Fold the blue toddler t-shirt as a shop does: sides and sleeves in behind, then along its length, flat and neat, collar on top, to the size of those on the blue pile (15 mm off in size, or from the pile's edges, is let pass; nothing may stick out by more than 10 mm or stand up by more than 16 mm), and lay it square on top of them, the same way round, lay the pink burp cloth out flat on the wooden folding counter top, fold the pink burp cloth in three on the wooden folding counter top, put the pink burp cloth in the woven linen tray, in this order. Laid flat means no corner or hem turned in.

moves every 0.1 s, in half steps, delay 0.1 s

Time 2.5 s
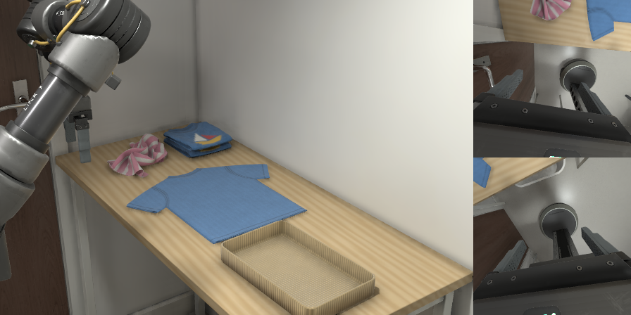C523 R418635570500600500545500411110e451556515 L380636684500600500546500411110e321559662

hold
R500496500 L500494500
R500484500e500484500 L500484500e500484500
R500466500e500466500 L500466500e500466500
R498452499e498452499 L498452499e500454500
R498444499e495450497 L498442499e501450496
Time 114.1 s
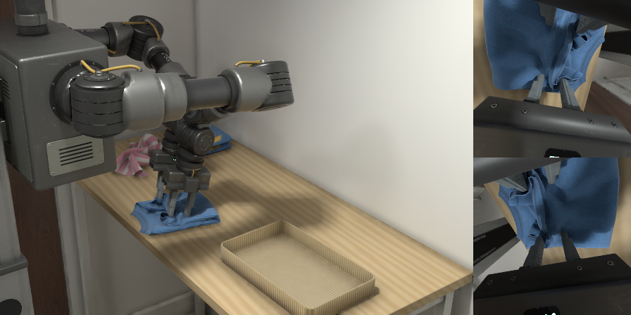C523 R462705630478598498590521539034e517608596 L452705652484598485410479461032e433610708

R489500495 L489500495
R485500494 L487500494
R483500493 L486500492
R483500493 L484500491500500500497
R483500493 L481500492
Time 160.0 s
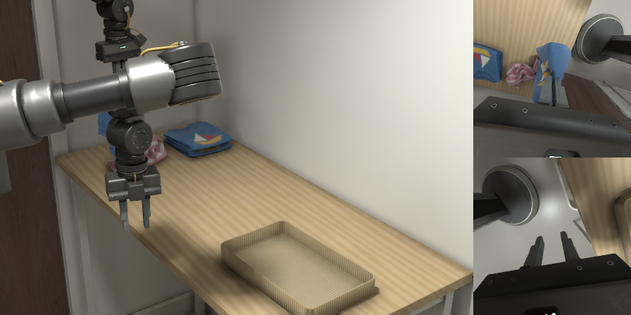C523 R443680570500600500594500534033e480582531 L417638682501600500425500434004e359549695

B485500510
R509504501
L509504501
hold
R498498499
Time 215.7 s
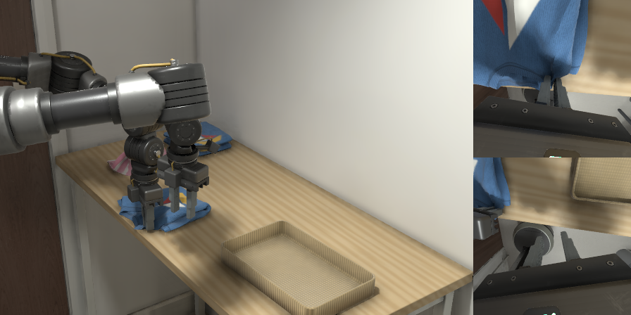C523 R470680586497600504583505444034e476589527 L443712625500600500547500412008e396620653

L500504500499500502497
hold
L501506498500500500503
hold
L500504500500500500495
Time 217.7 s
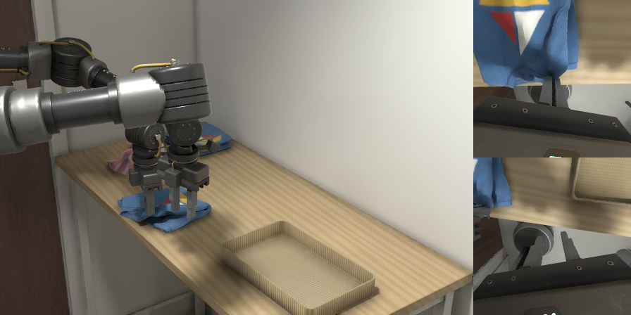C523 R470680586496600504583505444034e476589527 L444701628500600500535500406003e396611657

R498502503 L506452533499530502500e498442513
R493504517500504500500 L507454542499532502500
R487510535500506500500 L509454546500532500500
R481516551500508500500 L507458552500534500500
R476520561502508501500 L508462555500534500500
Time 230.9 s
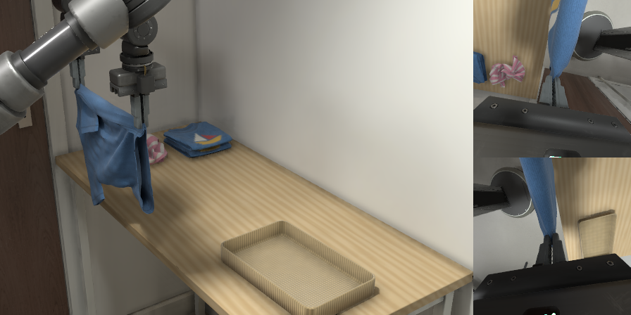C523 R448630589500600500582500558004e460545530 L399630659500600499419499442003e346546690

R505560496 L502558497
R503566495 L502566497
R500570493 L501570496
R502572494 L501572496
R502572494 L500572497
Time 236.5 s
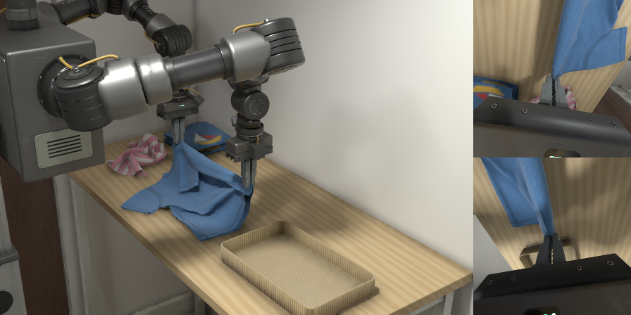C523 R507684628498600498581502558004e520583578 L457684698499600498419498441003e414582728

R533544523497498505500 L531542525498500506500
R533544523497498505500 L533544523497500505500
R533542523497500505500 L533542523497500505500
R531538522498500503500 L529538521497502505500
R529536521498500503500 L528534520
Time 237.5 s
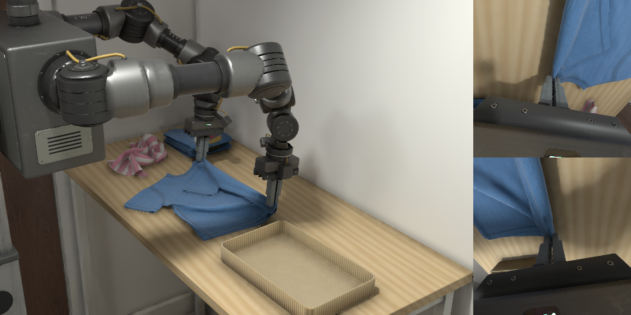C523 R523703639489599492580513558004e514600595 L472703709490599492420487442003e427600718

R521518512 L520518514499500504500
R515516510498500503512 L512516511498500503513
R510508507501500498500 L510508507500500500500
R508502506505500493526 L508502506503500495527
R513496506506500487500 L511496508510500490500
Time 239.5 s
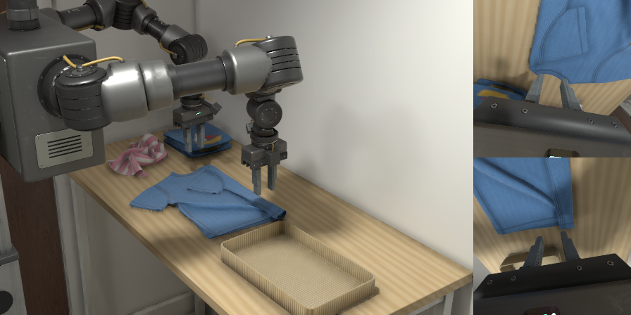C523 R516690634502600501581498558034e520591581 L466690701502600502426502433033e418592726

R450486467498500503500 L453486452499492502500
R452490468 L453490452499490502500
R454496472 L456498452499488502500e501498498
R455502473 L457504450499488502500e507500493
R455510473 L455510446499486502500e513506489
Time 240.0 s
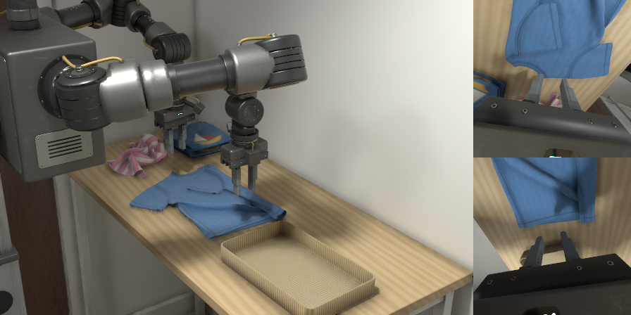C523 R503687626501600500581499558034e522589575 L455687689501600501432501427033e417590727

R455512473 L454512443499486502500e516514487
R455516473 L453516442499486502500
R454518475 L454518440500486500500
R454520475e500514507 L456518442500486500500
R457520474e499514512 L457520443500486500500
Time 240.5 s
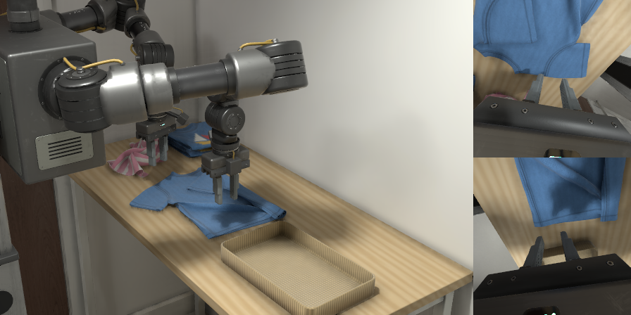C523 R492690619501600500581499558034e522592575 L443690674500600500441500419033e421594724

R462518478e499514509 L461518448500486500500
R467516481e499516509 L465516453500486500500
R471516482e497520510 L467516460499484502500
R476508488 L476508468499486502500
R484510491 L485508480500492500500
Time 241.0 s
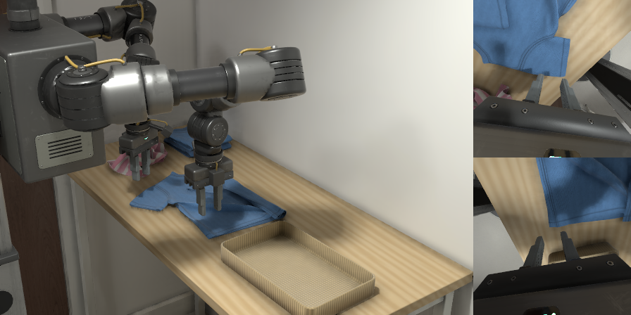C523 R483694614500600500581500558034e521596578 L434694662500600500452501412033e429599716

hold
R500498500
hold
hold
hold
R503508502 L503508500500498500500
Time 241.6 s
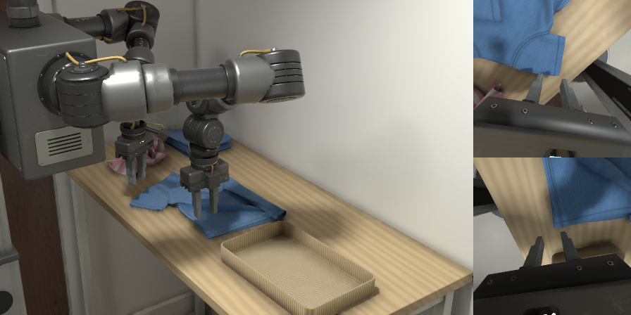C523 R481695612500600500581500558034e521597578 L432695659500600500456501410033e431601713

R505518506500502500500 L504518498500496500500
R507528507500504500500 L507528497500494500500
R507532510500504500500 L510532497500492500500
R510536510500504500500 L511536495500492500500
R510538510500504500500 L511538495498492499500
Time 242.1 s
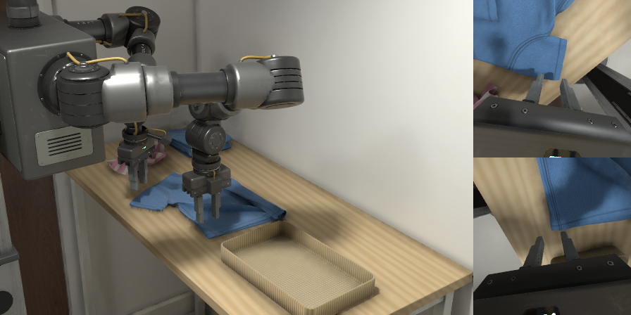C523 R482700614500600500582500557034e521601578 L433700659500600501459501409033e431606713

R512538511500506500500 L509538494498492499500
R509534511 L510534497500492500500
R507528510501504498500 L508528496500492500500
R505522506 L507522497500494500500
R503512502500502500500 L504512498
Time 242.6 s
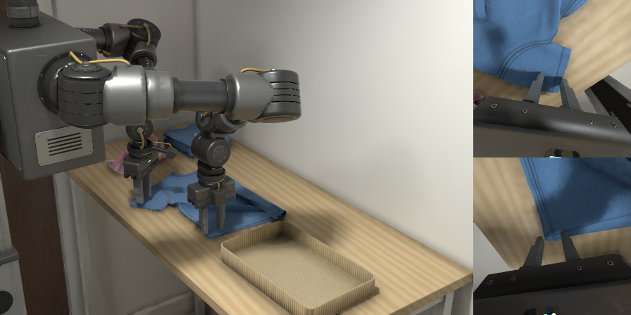C523 R485709617500600500584500554034e520609579 L436709657500600500466500406033e431614712

hold
hold
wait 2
R500502500 L500502500
R500504500 L500504500
R500506500 L499506502
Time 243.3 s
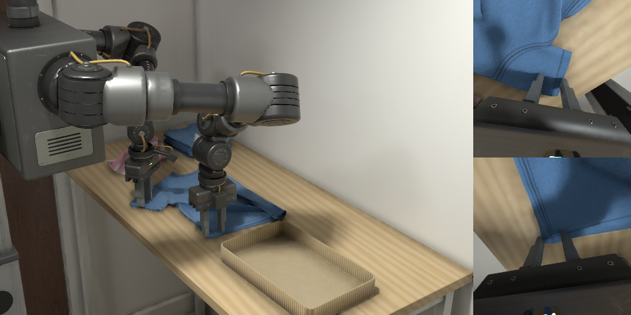C523 R485711617500600500585500553034e520610579 L436711657500600500467500406033e430615711

R500506500 L500506500
L500504500
R500504500 L498504499
R500504500 L500504500
R500506500 L500506500
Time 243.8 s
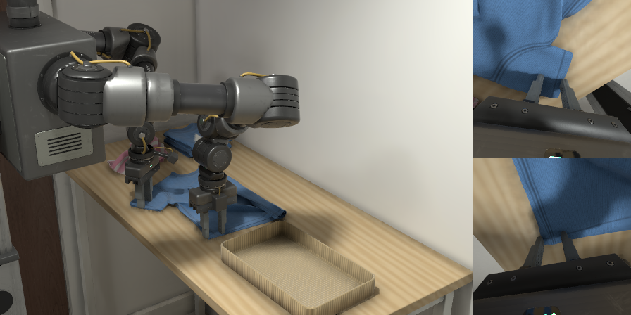C523 R485712617500600500585500553034e520611579 L436712657500600500467500406033e430616711

hold
hold
hold
R500504500502500501495 L500504500500500500495
hold
R498506499
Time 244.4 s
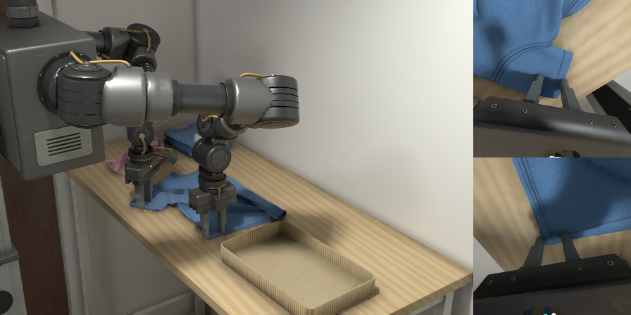C523 R485712617501600500585499553029e520611579 L436712657500600500467500406033e430617711

hold
R498504499499500502495 L500504500500500500496
hold
hold
hold
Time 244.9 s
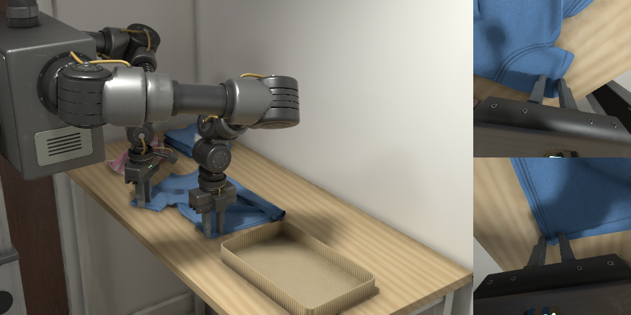C523 R485712617500600501585499553024e520611578 L436712657500600500467500406025e430617711

R498504499499500502496 L502504501500500500495
hold
hold
R500506500
R500506500500500500495 L499504502500498500496
hold
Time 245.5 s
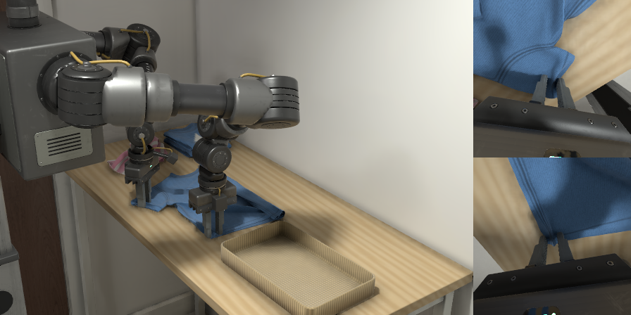C523 R485712617500600500585500553021e520611579 L436712657500600500467500406020e430617711

R498504499
hold
R498504499499500502496 L502504501500500500495
hold
R500506497
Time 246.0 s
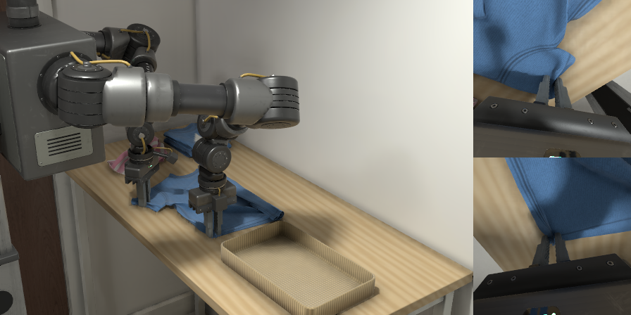C523 R485712617500600500585499553013e520611579 L436712657500600500467500406012e430617712

hold
R500504497499500502496 L500506500502500501497
hold
R500506500 L500504500
hold
R500506500500500500497 L500504503500500500497
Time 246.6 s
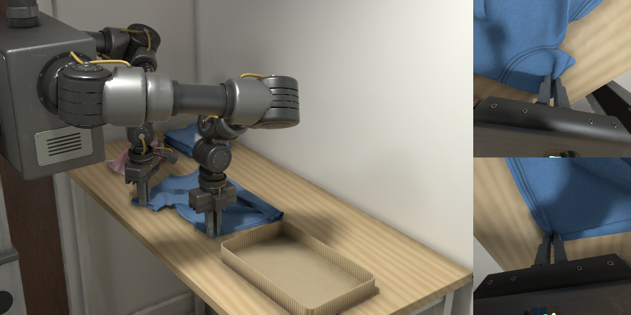C523 R485712617500600500585500553008e520611579 L436712657500600500467500405008e430617711

R500504500
R500504500500500500504
L500506500500500500503
R501506498500502500495 L500504500500500500495
hold
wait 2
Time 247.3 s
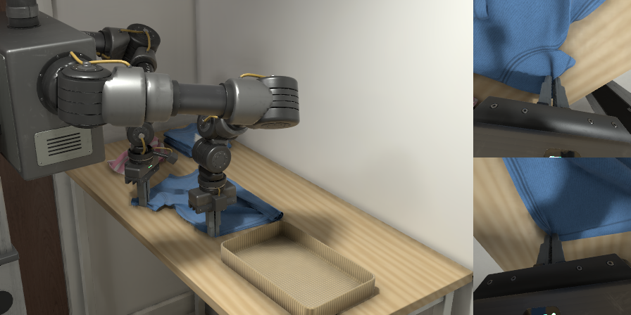C523 R485712617501600501585499552002e520611579 L436712657500600500467500405004e430617711

R500504500 L502506501
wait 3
R502498497499498502500 L500502503
R503492495
R506486495499498502500 L500498503
R508484496499498502500 L500496500
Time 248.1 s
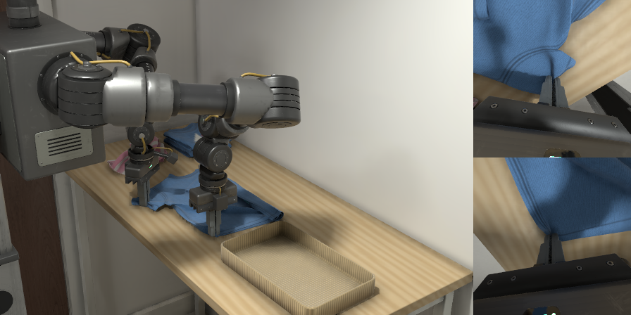C523 R485711617500600500585500553002e520611578 L436712657500600500467500405004e430617711

R508488496499496502500 L500494500
R509494494500496500500 L499492502
R513498492500496500500 L499490502
R516498492 L499490502
R516498492500496500500 L499492502499502502500
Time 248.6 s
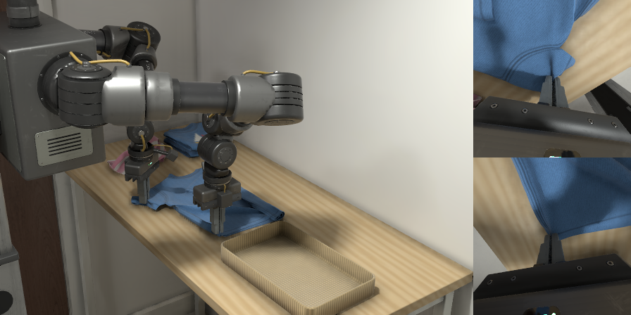C523 R488709615499600500583501556002e521608575 L436710658500600500467500405004e430615712

R514498490 L499492502
R512498494500496500500 L500494500500500500500
R509498494500496500500 L500496500
L500498500
hold
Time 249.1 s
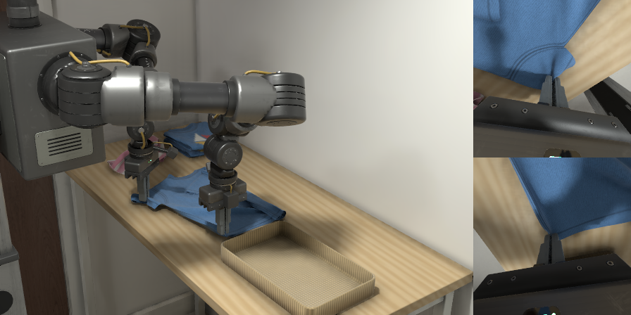C523 R491709613499600500581501559002e522607572 L436709658500600500467500406004e430614712

R500500500
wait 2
R502498501 L505492503501506498500
R502496501501500498500 L509482509503514495500
R503494502 L512474511505516493500
R503492502502500497500 L514470512506516495500
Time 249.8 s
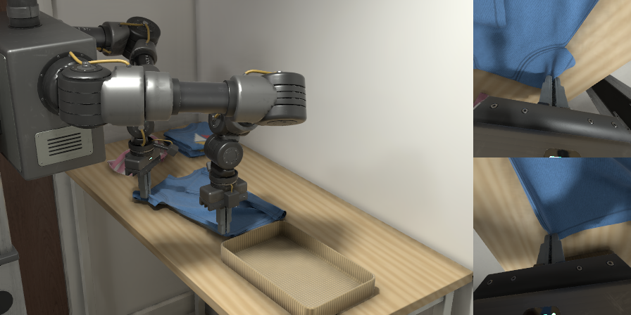C523 R492708613500600500581500559002e523607572 L437706659502600501461502408004e430612712

R505492503 L517468514506516495500
R505492503 L518466516505516496500
R505492503501500498500 L520468517503516495500
R505492503 L522472518503516495500e500456503
R507494505497500500500 L523476519501520498500e495456507
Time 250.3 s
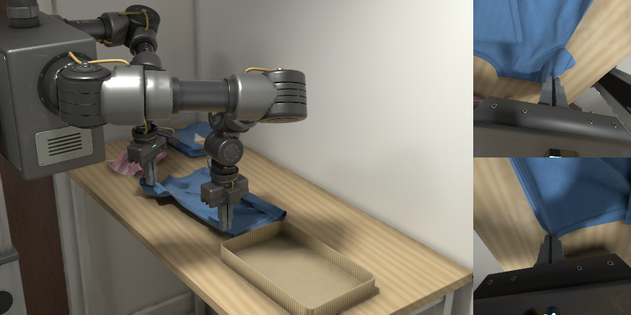C523 R493706614501600501581498559002e523606571 L442698663507600505449508414003e431604713

R507494505494500505500 L525480520500526503500
R508494506493500510500 L528482522498528506500
R508496506493500510500 L530482526495528507500
R510496507493500510500 L532484528495526507500
R510496507493500510500 L532486528498526506500
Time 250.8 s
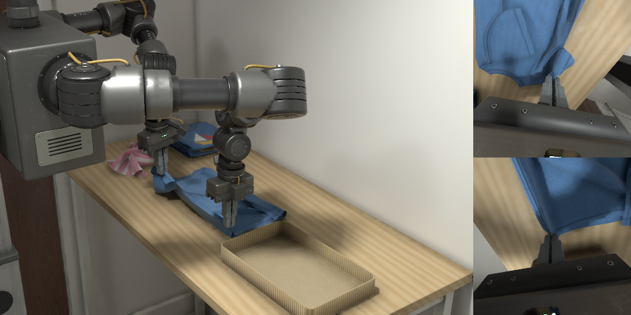C523 R495705616496600496581506558002e523604572 L449693669504600502431504428003e428596717

R510496507493500510500 L533490526498526506500
R508500506492500511500 L534494524497526508500
R508500506491500513500 L533500523495526511500
R508502506491500513500 L531504522494526513500
R508502506491498513500 L531510522492526514500
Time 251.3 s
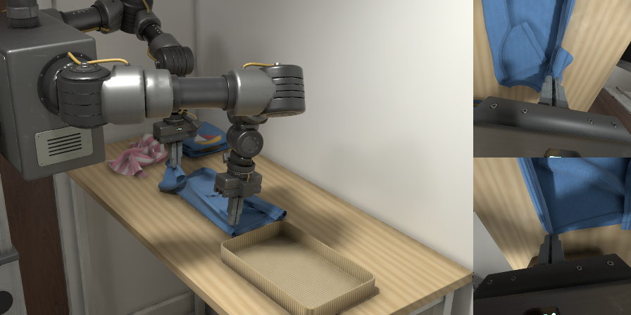C523 R497704617485598489580518558002e522604575 L457692675497600498416496445003e427593718

R507504505491498513500 L531516522491526516500
R508506503490498515500 L529520521493526517500
R507506505490498515500 L526522518493526517500
R507506505488498514500 L524522517493526517500
R505504503489500512500 L521520515494524515500
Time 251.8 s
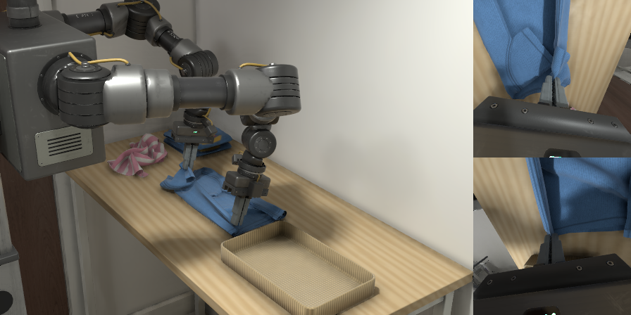C523 R499705619474594481576533557002e520606580 L465696680481598494408480467003e432596712

R503504502492500511500 L519520511496520512500
R502506501493500510500 L516522509497516510500
R502508501493500510500 L514524508499512509500
R503506502493500510500 L514528508499510509500
R503506502493500510500 L511528508500510510500
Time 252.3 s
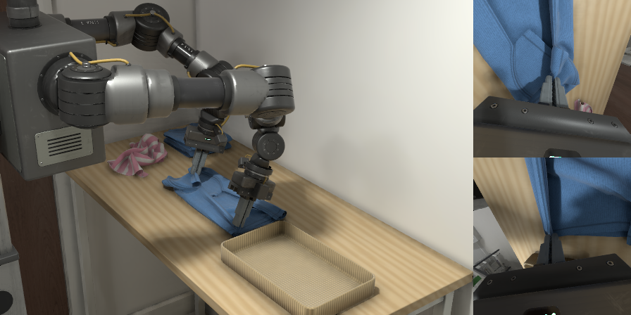C523 R500707619465590474572544554002e517608587 L469702683470595494407469481003e439601701

R502506501491500509500 L510526507500512510500
R500504500490500510500 L508520506499512509500
R500502500493500510500 L508516503499512509500
hold
hold
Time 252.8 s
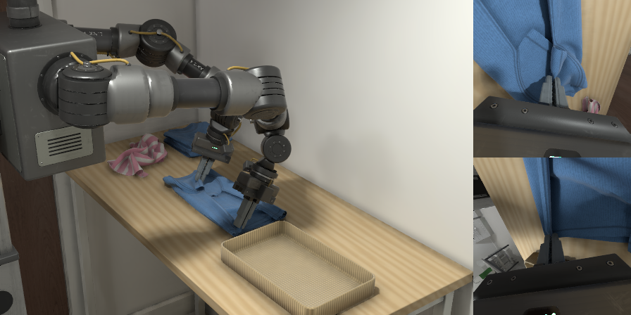C523 R500708620457585468568553551002e513611595 L472707685461592496408461491003e445608688

R500500500
hold
hold
hold
L500500500499500502500
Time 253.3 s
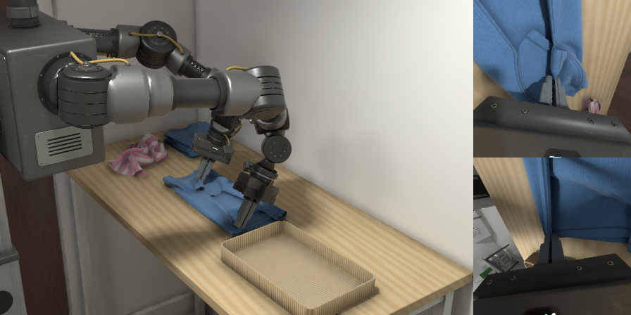C523 R500708620457585468568553551002e513611595 L472708685461592496408461491003e445609686

hold
hold
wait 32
R502500501
R505500503 L500500500
R508500506
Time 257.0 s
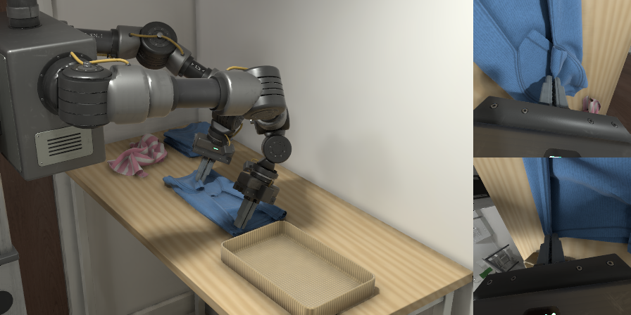C523 R501708620457585468568553551002e513611595 L472708685461592496409461491003e445609685

R510500507 L502502501
R508502506
R507502505499500502510 L502500501500500500510
R507502505 L504500501500500500508
R508504506500500500518 L507502500500500500514
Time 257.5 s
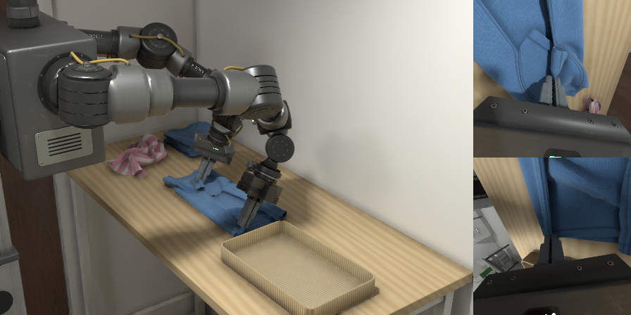C523 R503709621457584468568554550002e511612598 L472708685461592496409461491006e445610685

R507504505 L508504499
R507506505501500498523 L510504500501502498508
R510506507506498492500 L514504500501502491500
R516506512512500484506 L520504502502502484505
R522508518515500479500 L528502502501502478500
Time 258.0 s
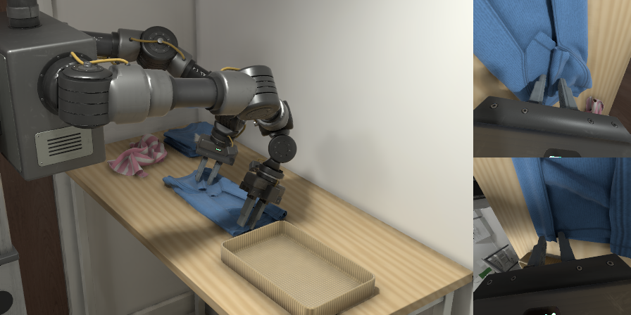C523 R505709623459586469568552551024e510613599 L475709685463593497408463492025e446611683

R525510520516500477504e520482468 L534502500501504478504e488494538
R525508520516500477500 L536500501501504478500
R524508517515500479503 L533502502502504480500
R524506517516500482500 L532498500501502481500
R523504516514502483500 L530498499500502486504
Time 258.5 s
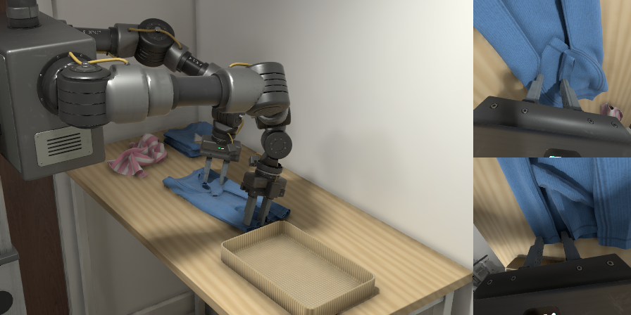C523 R510710627476595481576531557036e515608591 L482709686480598499402480494034e443608692

R521502515512502484500 L529498501499502487500
R520500514512502484503 L527500500499502487500
R518498516512500484500 L526500499499502487500
R517496514512502484500 L524498500501502488500
R516496512512502484500 L521498498501504488500
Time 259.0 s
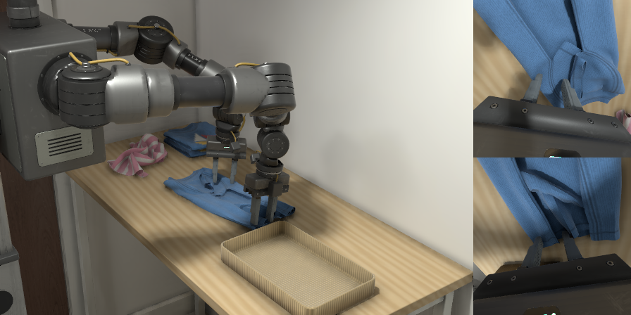C523 R516711631490599492580513559039e518607587 L490709685492600499400492496038e442608694

R513494509512502486500 L518496498501502488500
R510482507509500491500 L514486500500498493500
R508470506503500495500 L513472502501492496500
R505462506 L510464503501490498500
R502464504 L508464503500492500500
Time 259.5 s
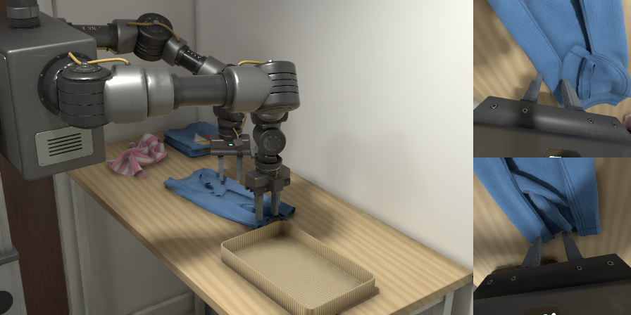C523 R519707634499600500581501558039e519604583 L494706685500600500400500495038e441606696

R503476502 L504476501500494500500
hold
hold
hold
R502500504500496500517 L500498497497494500505
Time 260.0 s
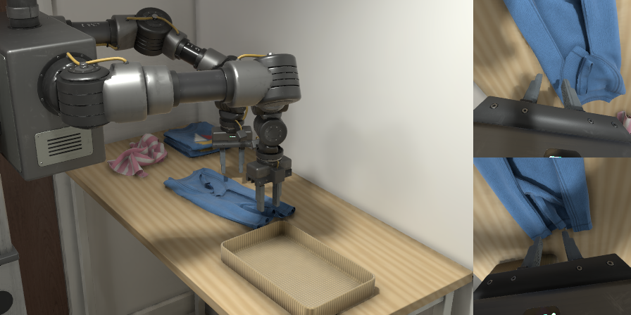C523 R520702634500600500581501559039e520601582 L495701686500600500400500490038e441603696

R504500508500492500530 L499496492497488500512
R509502511500490500500 L498496486498482499500
R510502514500490500532 L497496480498478499519
R509504511500490500500 L497494480498474499500
R507504510500490500500e494496515 L496494478496470499508
